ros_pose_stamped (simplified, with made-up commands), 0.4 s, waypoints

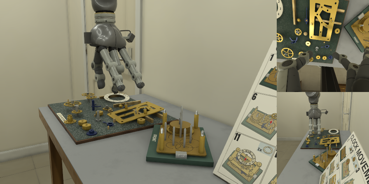R 505 218 133, 1 -3 -100, 15 -99 3, 64, tips 0 -45 176, 30 125 157, 0 43 178, -30 125 157. Base. Camera 267 -438 267, 45 86 -22, 89 -46 1
pose: {position: {x: 0.5048, y: 0.2184, z: 0.1329}, orientation: {x: 0.997, y: 0.074, z: 0.003, w: 0.016}}
gripper: {position: 0.0641}
thumb: {thumb_x: 0.0000, thumb_y: -0.0448, thumb_z: 0.1758}
index: {index_x: 0.0303, index_y: 0.1247, index_z: 0.1568}
middle: {middle_x: 0.0000, middle_y: 0.0426, middle_z: 0.1783}
ring: {ring_x: -0.0303, ring_y: 0.1246, ring_z: 0.1570}
base: {forward: 0.0000, left: 0.0000, turn_left: 0.000}

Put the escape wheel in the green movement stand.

pose: {position: {x: 0.4419, y: 0.3024, z: 0.1257}, orientation: {x: 0.995, y: -0.097, z: -0.004, w: 0.021}}
gripper: {position: 0.0644}
thumb: {thumb_x: 0.0000, thumb_y: -0.0455, thumb_z: 0.1758}
index: {index_x: 0.0303, index_y: 0.1248, index_z: 0.1567}
middle: {middle_x: 0.0000, middle_y: 0.0430, middle_z: 0.1783}
ring: {ring_x: -0.0303, ring_y: 0.1243, ring_z: 0.1575}
